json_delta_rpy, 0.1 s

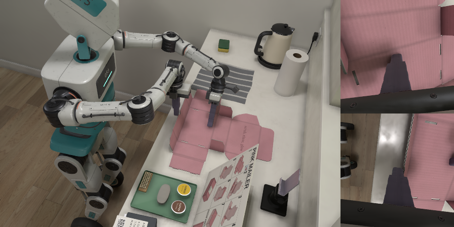R 433 82 73, 9 -1 -100, 99 -8 9, 0. L 598 101 16, -2 -43 -90, -8 -90 43, 0. Base. Camera 586 -985 1179, -12 68 -72, 98 21 4

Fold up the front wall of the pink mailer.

{"right": {"position": {"x": 16.3, "y": -2.7, "z": -1.5}, "rotation": {"roll": 0.7, "pitch": -2.6, "yaw": 0.1}}}
